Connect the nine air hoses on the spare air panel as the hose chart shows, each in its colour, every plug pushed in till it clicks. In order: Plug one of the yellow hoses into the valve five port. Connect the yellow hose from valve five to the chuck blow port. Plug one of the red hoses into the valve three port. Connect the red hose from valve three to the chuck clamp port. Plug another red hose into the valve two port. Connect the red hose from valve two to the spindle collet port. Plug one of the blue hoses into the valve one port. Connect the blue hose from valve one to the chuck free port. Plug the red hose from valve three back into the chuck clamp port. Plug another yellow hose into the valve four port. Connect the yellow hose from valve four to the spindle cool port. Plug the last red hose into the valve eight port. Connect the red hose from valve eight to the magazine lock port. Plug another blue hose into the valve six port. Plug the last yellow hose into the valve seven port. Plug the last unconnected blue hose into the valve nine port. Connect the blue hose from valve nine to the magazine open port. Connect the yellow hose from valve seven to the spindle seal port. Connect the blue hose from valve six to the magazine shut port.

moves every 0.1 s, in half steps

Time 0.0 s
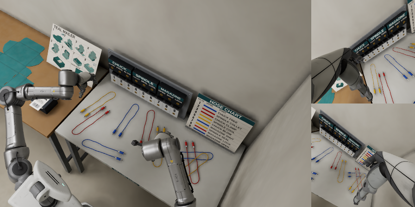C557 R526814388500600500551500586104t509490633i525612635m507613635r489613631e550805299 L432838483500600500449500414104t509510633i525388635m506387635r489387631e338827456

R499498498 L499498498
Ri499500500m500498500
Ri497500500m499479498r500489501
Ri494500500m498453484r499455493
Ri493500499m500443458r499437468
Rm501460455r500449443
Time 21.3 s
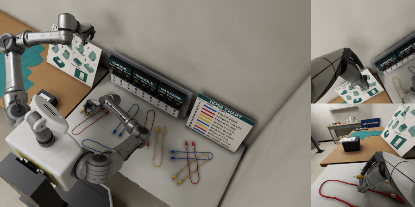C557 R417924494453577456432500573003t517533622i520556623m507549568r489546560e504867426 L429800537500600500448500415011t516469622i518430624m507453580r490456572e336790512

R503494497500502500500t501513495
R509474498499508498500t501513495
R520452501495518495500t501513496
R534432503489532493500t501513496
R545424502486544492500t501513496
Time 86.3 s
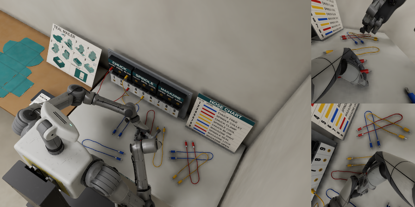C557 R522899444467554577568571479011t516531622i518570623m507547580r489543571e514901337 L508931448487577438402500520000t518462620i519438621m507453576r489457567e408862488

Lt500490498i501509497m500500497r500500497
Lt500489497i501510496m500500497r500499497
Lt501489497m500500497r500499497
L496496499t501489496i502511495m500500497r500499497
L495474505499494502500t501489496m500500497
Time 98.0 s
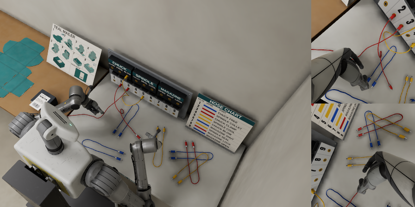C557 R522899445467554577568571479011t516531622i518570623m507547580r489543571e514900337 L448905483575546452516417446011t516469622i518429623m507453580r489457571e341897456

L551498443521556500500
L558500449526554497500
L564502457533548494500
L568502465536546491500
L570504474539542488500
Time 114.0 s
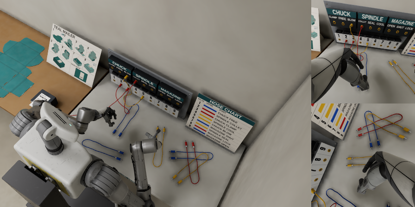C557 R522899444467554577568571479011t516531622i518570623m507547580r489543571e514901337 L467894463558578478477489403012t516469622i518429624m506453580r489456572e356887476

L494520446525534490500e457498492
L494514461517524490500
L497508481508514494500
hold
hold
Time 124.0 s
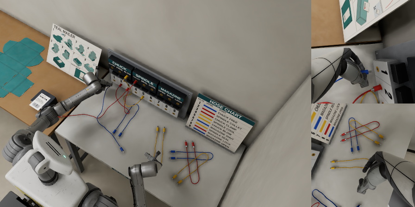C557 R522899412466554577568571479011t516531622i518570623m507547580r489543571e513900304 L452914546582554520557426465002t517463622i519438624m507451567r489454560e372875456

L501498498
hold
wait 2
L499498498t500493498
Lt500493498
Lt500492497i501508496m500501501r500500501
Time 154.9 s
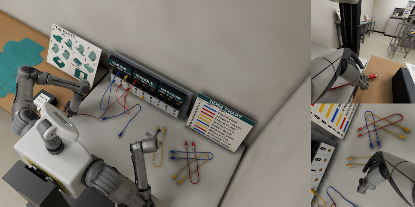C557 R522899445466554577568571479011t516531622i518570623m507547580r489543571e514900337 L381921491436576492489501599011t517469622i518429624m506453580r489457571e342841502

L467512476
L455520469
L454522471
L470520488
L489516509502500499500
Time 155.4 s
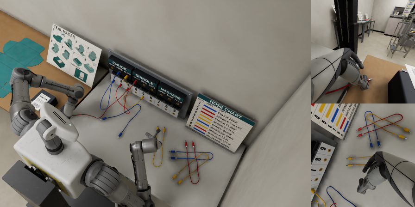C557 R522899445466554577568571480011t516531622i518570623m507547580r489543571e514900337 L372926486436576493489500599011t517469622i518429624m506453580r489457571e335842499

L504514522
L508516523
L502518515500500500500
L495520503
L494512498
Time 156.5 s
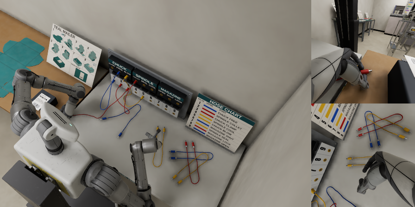C557 R522899445466554577568571479011t516531622i518570623m507547580r489543571e514900337 L372931490436577493488499599007t517466622i519433623m506453580r489457571e337845499

Li500504501
Lt500497501i500504501
Lt500497501i500504501
Lt500496500i500505500
Lt500497499i500503498
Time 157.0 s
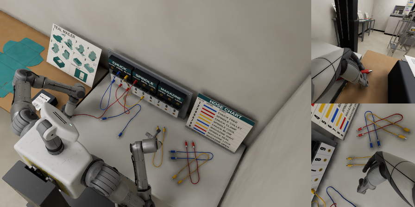C557 R523899445466554577568571480011t516531622i518570623m507547580r489543571e514900337 L373931490436577493489499599002t517463622i519437624m507453580r489457571e337845499

Lt500492497i501508496m500500497r500499498
Lt501486495i502514493r500500497
Lt501485495i503514493m500500496r500500497
Lt501486495m500500497r500500497
Lt501486496m500500497r500500497
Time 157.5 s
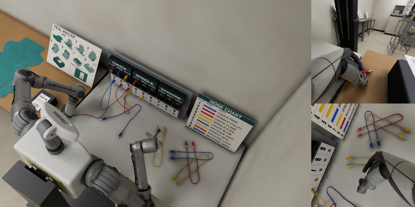C557 R522899445466554577568571479011t516531622i518570623m507547580r489543571e514900337 L372931490436577493489499599000t518462621i520438623m507453575r489456567e337845499

Lt501486495m500500497r500500497
Lt501486495m500500497r500499497
Lt501486495m500500497r500499497
Lt501486495m500500497r500499497
L499492496t501486495m500500497r500499497
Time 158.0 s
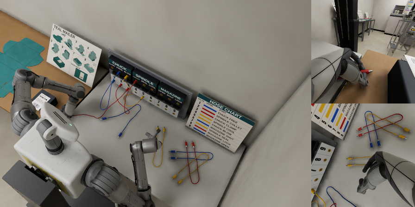C557 R522899445466554577568571479011t516531622i518570623m507547580r489543571e514900337 L372931490436577493489499599000t518462621i520438623m507453570r489455562e337845499

L499480496t501486495m500499498
L499464498t501489496i501511494m500499498r500499499
L499458498t500493498i500507497m500499499r500499499
L501470498t500494499i500506498m500499499
Lt500494499
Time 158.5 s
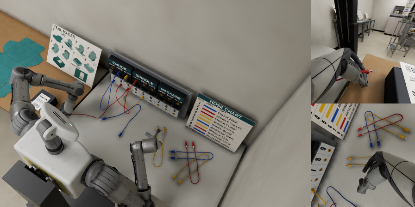C557 R522899445466554577568571480011t516531622i518570623m507547580r489543571e514900337 L372924490436577493489499599001t518462622i519438624m507452568r489454560e335841499

hold
hold
hold
L507476504504488501500e500480506
L515452512506474502500
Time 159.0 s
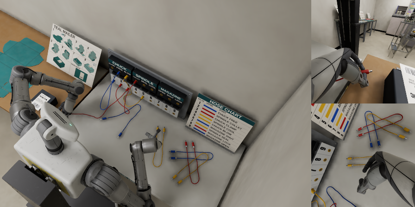C557 R522899445466554577568571479011t516531622i518570623m507547580r489543571e514900337 L373921491436577491483498599002t517463622i519438624m507451568r489454560e335839500

L524432519510460503500t500493497i501507496
L527426522512450503500t500491497i501509496
L530434521513444504500t501490496i502510495
L530444521513442506500t501488496i502511495
L530454521511442507500t501487495i502512493
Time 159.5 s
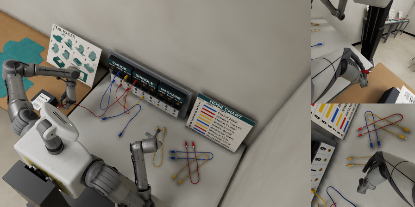C557 R522899445466554577568571480011t516531622i518570623m507547580r489543571e514900337 L381905496442576471441486580001t518462622i519438623m507451568r489454560e329827499

L528462518510442509500t501486495i502514493
L526466518509442511500t501486495e483466495
L526466518508442510500t501486495
L526464518508442510500t501486495
L527464516508444510500t500486495
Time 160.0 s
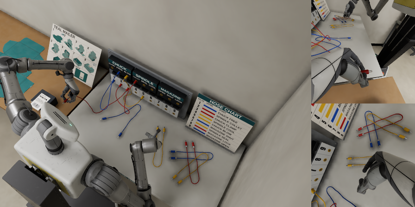C557 R522899445466554577568571479011t516531622i518570623m507547580r489543571e514901337 L389896500455574449412473539001t518462622i519438623m507451568r489454560e323819497

L527466516505444512500t500486495
L525466515505442512500t500486495
L525466515503442513500t500486495
L525466515503442513500t500486495
L525470515501442513500t500486495
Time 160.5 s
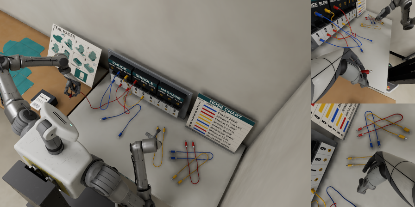C557 R522899445466554577568571479011t516531622i518570623m507547580r489543571e514901337 L397887504477571434408461490001t518462622i519438623m507451568r489454560e317811494

L525470515499442512500t500486495e485466488
L525472513496444513500t500486495
L525474515496444513500t500486495
L525478513494444513500t500486495
L525480513492444512500t500486495
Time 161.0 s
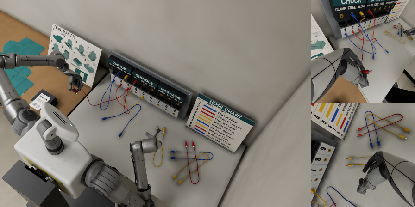C557 R522899445466554577568571479011t516531622i518570623m507547580r489543571e514901337 L405881508505567426430450450001t518462622i519438623m507451568r489454560e313804491

L525482513493442511500t500486495
L525482513491442510500t500486495
L526484511489444509500t500486495
L524486511487444509500t500486495
L526488511488442507500t500486495
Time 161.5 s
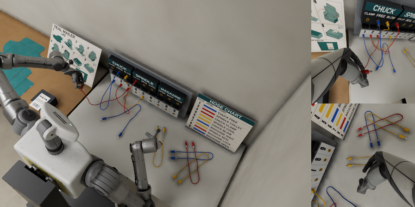C557 R522899445466554577568571479011t516531622i518570623m507547580r489543571e514901337 L412877513537561430467438429001t518462622i519438623m507451568r489454560e311800489

L526492511486442506500t499486495
L526494509484444504500t499486495
L527496507485444502500t499486495e505496504
L526496509485444502500t499486495
L527496507484442500500t499486495
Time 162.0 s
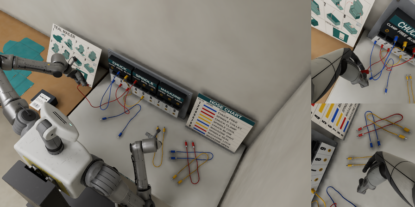C557 R522899445466554577568571479011t516531622i518570623m507547580r489543571e514900337 L421876517566554448506427431001t518462622i519439623m507451568r489454560e312799489

L527498507484442498500t499486495
L529498508485444496500t499486495
L529498508485444494500t499486495
L527500507485444494500t499488495i502511494
L522498504489456493500t499490496i502510495
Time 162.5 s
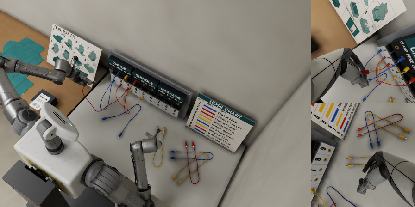C557 R522899445466554577568571479011t516531622i518570623m507547580r489543571e514900337 L429875521587546480532418452001t518462622i519438623m507451568r489454560e313803490

L516498502493470494500t498494498i501506497
L513498499495480496500t498494498
L513500499495482496500t498494498e497560503
L517498498495482495500t498493498e491622493
L518500503495478495500t498492497i501507496e504680487
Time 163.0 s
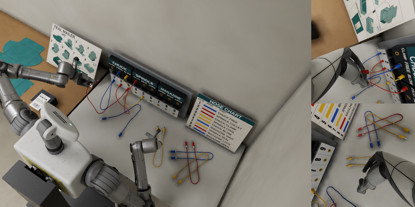C557 R523899445466554577568571479011t516531622i518570623m507547580r489543571e514900336 L433875522591542494537415463002t517463622i519438623m507451568r489454560e313817491

L522502517496472493500t498490497i501509496e537734473
L527506530494464492500t498489496i502510495e577752461
L531510544494466492500t498487495i502512494e606704463
L541516555497480495500t499486495i503513493e609632480
L547518563501490498500t499486495i503514493e605582496
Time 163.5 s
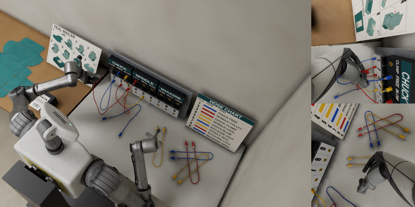C557 R522899445466555577568571479011t516531622i518570623m507547580r489543571e514900337 L441877534592537513539411475001t518462622i520438623m507451567r489454560e330867484

L546518565t498486495e601556501
L542516559t498486495i501513493e588536506
L536512551t498486494e565512512
L525508536t498486494
L512502516t498486495
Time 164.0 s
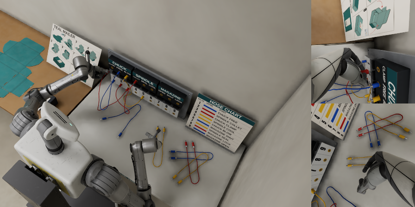C557 R523899445466554577568571479011t516531622i518570623m507547580r489543571e514900337 L450881547592537514540411476001t518462622i519439623m507451567r489454560e348875485

Lt498486495
Lt498490497i502509496
Lt497494498i501506498
Lt497494498
Lt497494498i501506497
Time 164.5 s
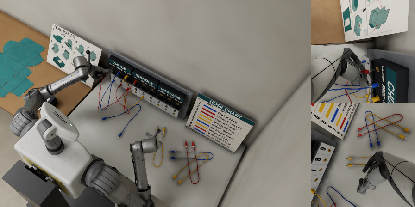C557 R522899445466554577568571479011t516531622i518570623m507547580r489543571e514900337 L450881547592537515540412475002t518463622i519438624m507451567r489454560e349875485

L502498499t497493498
Lt497493498
Lt497493498
Lt497493498
Lt497493498
L499498498498500501500t497492497i501508496r500500501
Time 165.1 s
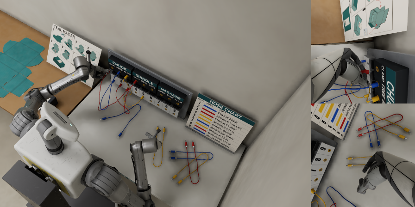C557 R522899445466554577568571479011t516531622i518570623m507547580r489543571e514900337 L450881547592537515540412476002t517463622i519438624m507451567r489454560e349875486

L501498502495498503500t498487495i502512494m500500501
L506498508493496504500t498486494i502514492
L508500508492494506500t498485494i503514492
L508498508492494506500t498486495
L508498510t498486495i503514493m500500499r500500499
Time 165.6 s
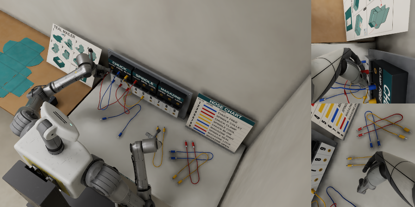C557 R523899445466554577568571479011t516531622i518570623m507547580r489543571e514900337 L452882550589542516544412483001t518462622i520439623m507451568r489454561e353872488

L506496510t498486495
L504498509t498486494i501513493
L504498507t498485494
L506498508t498485494
L504498507t498486495
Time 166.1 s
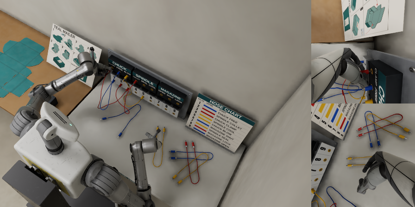C557 R522899445466554577568571480011t516531622i518570623m507547580r489543571e514900337 L453882552589542516544412483001t518462622i519439623m507452567r489454560e356871490

L503498505t498482493i503516491
Lt499479492i504519489
Lt499477490i503521487
Lt500474487i502523485
Lt501471485i505526483
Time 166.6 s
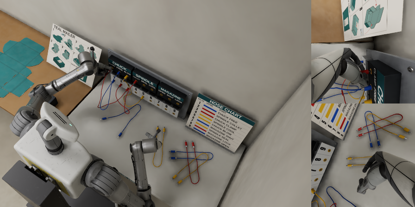C557 R522899445466554577568571480011t516531622i518570623m507547580r489543571e514900337 L454881553589542516544412483000t518462622i519439623m507452567r489454560e356871490

Lt501470485i506527482
Lt501470485
Lt501469484
Lt501469484i506526482
Lt501469484
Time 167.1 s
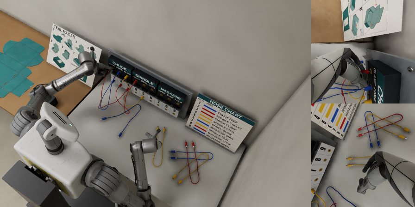C557 R522899445466554577568571479011t516531622i518570623m507547580r489543571e514900337 L454881553589542516544412483000t518462622i519440622m507452567r489454560e356871490

Lt501469484
Lt501469484
Lt501469484
L501500504t501469484
L502500509t501469484
L505500512t501469484
L505500512t501469484
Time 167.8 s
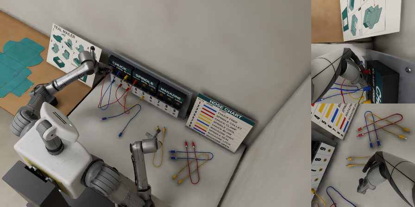C557 R522899444466554577568571480011t516531622i518570623m507547580r489543571e514900337 L454881554589542516544412483000t518462622i519440622m507452567r489454560e357871490

L507500512t501469484
L508500515t501469484
L510500517t501469484
L512502518t504470485
L508500515t504469485
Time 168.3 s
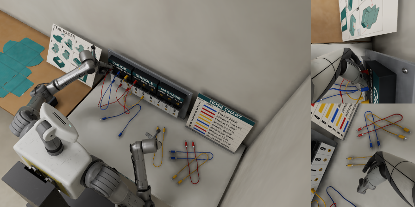C557 R522899444466554577568571480011t516531622i518570623m507547580r489543571e514900337 L455881555589542516545412483000t518462622i519440622m507452567r489454560e359870491

Lt504469485
L510500517t504470485
Lt504470485
Lt504469485
Lt504469485
R501502502499500498500 L508500510t502479492i504518490
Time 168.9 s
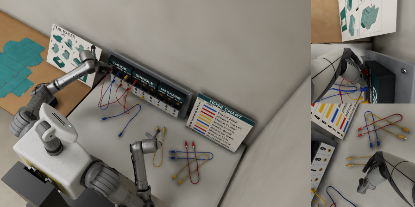C557 R522899444466554577568571480011t516531622i518570623m507547580r489543571e514900337 L455881556589542516545412483000t518462622i519440622m507452567r489454560e359870491

R506506508497498489500 L504500507t501495498i501505498
R512512518494494478500 L503500503t500501500i500500501
R516518525491490464500 Li500499500
R518522526489488456500 L503500497t500501500
R520522526490488452500e530484521 Li500498500
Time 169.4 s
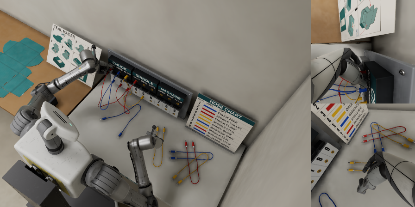C557 R526904449476566571584551480011t516531622i518570623m507547580r489543571e518898340 L455882557589542516545412483003t517465621i519439623m507452567r489454560e359870491

R521524529491488450500e530484521 Lt499503500i499496500
R521526531491488450500e525486521 Lt499506500i499491500m500501505r500502504
R520532533493488450500e517490521 L495496495t499506500m500501506r500501506
R519544536495490457500e509494521 L479484486t499502501i499496501m500500507r500501506
R514554539499492466500e502500523 L461474475t500499501m500500507r500501506
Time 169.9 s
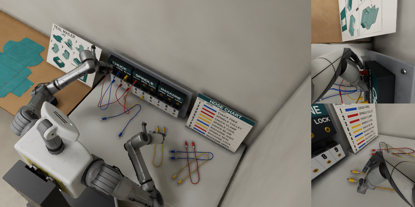C557 R533913458501577564599509488011t516531622i518570623m507547580r489543571e524895346 L454881555589542516545412483013t516471622i518430623m507453573r489455565e357870491

R507550533500496479500e494504521 L447470460m500500506r500501505
R502540521e491506516 L436472445m500500502r500501504
R499520510 L431476427m500500502
L434490409501504502500e425514465
R501498498 L441512399507510506500m500500502
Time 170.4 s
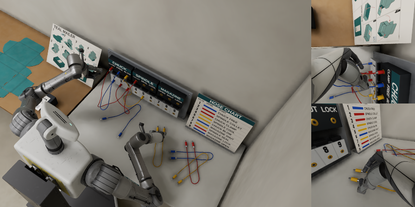C557 R534921463507577564599500490011t516531622i518570623m507547580r489543571e523896349 L438875540589543516545412482012t516469623i518430624m507453579r489457571e341873484

L452536395512516510500
L468558398517522513500
L478572400520524516500e463550430
L482578402521524514500e473558418
L484572408520522512500e481560412
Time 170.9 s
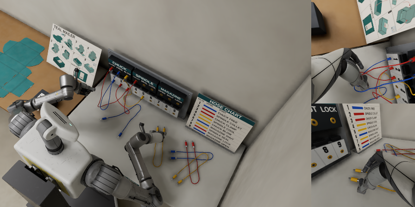C557 R534921463507577564599500490011t516531622i518570623m507547580r489543571e523896349 L429891514586551508550423461012t516469623i518430624m507453580r489457571e327883467

L487556426516516509500e491550421
L492538448512510508500e495532445
L497518474
L498504493502502501500
hold
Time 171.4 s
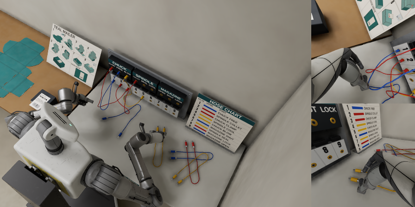C557 R534921463507577564599500490011t516531622i518570623m507547580r489543571e523896349 L427900502584554506550429449012t516469623i518430624m507453580r489457571e325890455

hold
hold
R501512513
R502526530500498500500 L501498498
R502534538
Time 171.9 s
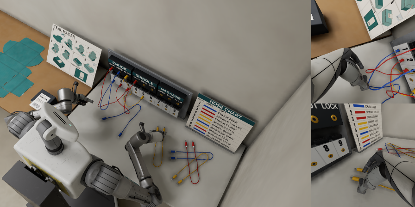C557 R535924466506577564600500490011t516531622i518570623m507547580r489543571e522896352 L427899502584554506549429449012t516469623i518430624m507453580r489457571e324890455

R501536535
R499532525
R501526513e498500514
R501514504
hold
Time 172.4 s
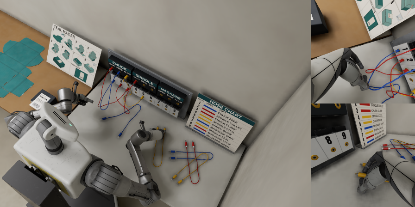C557 R535931473506577564600500491011t517532621i518570623m507547580r489543571e520897357 L427899502584554506549429449012t516469623i518430624m507453580r489457571e324890455

hold
Ri500500501
Rt500500501i500499501
Rt500503501i500496501
Ri500495500
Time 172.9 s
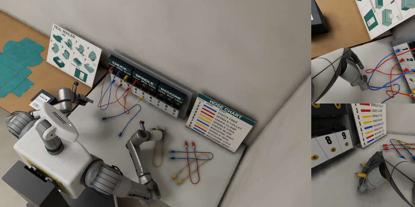C557 R535931473506577564600500491010t517532622i518569624m507547580r489543571e520897357 L427899502584554506549429449012t516469623i518430624m507453580r489457571e324890455

Rt500504501i500495500
Rt500504500i500495500
Rt501504500i501495500
Rt501504500i501495500
Rt500502500i500497499
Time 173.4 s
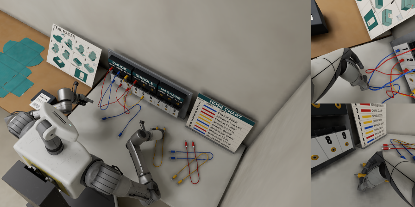C557 R535931473506577564600500491003t517536622i519563624m507547580r489543571e520897357 L427899502584554506549429449012t516469623i518430624m507453580r489457571e324890455

Rt501508498i501492496m500500497r500501498
Rt501514496i502487493r500500497
Rt501515495i502486493m500500496r500500497
Rt501514495m500500497r500500497
Rt501514495m500500497r500500497
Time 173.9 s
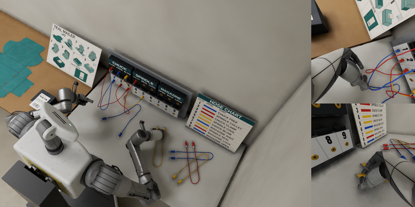C557 R535931473506577564600500491001t518537621i519561623m507547576r489544568e520897357 L427900503584554506549429449012t516469623i518430624m507453580r489457571e324890455

Rt501514495i503487493m500500497r500500497
Rt501514496m500500497r500501497
Rt501514496m500500497r500501497
R501500498t501514496m500500497r500501497
R496478499499500502500t501514495m500500497r500501497
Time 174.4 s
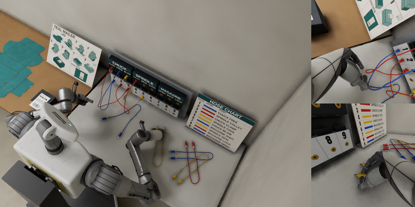C557 R535931473506577564600500491000t518538622i521561623m507547571r489545563e520897357 L427899502584554506549429449012t516469623i518430624m507453580r489457571e324890455

R491450502501502504500t501514495m500501497
R484422506502504509500e506494522
R476408512502506515500t501512496i500488494m500501499r500501499e504492536
R461406522503508526500t502514495i501487493e490496558
R447410535504512536500t502514495e474502578
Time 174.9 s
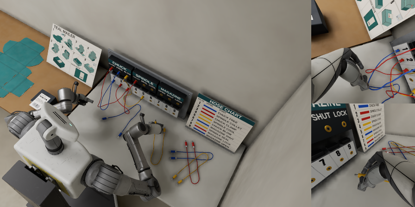C557 R529912476499576565598513487001t518538622i519561623m507548568r489546560e520896364 L427899502584554506549429449012t516469623i518430624m507453580r489457571e324890455

R431424547506516545500t502514495i502487493e454506593
R422436555508518552500t502513495e436506596
R418454558512518555500e430504587
R420472557514518554500e450498567
R421492553516520554500e449502548
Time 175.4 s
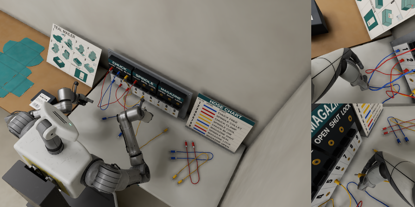C557 R509898490478564574579556476001t518538622i519561623m507548568r489546560e506897385 L427900503584554506549429450012t516469623i518430624m507453580r489457571e324890455

R424506552519518553500e435510532
R425526552521516553500e421520516
R427538553521516551500e418522504
R433548554522516550500e421518501
R444552559523516546500e449510498
